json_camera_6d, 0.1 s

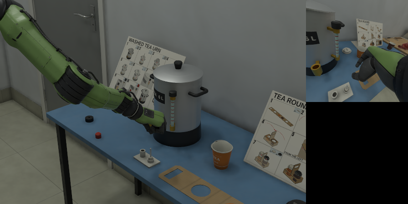R 12 109 1739, 11 66 74, 99 -6 -10, 12, tips 15 28 124, 15 66 125, 6 44 74, -10 40 66. Base. Camera 1026, -1 -90 -44
{"arm": {"position": [0.012, 0.109, 1.739], "rotation": [0.018, -0.748, 0.664, 0.993, -0.062, -0.096], "gripper": 0.012, "thumb": [0.015, 0.028, 0.124], "index": [0.015, 0.066, 0.125], "middle": [0.006, 0.044, 0.074], "ring": [-0.010, 0.040, 0.066]}, "base": [0.000, 0.000, 0.000]}

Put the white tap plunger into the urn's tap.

{"arm": {"position": [0.003, 0.132, 1.737], "rotation": [-0.037, -0.781, 0.624, 0.999, -0.046, 0.001], "gripper": 0.012, "thumb": [0.015, 0.028, 0.124], "index": [0.015, 0.066, 0.125], "middle": [0.006, 0.043, 0.074], "ring": [-0.010, 0.040, 0.066]}, "base": [0.000, 0.000, 0.000]}
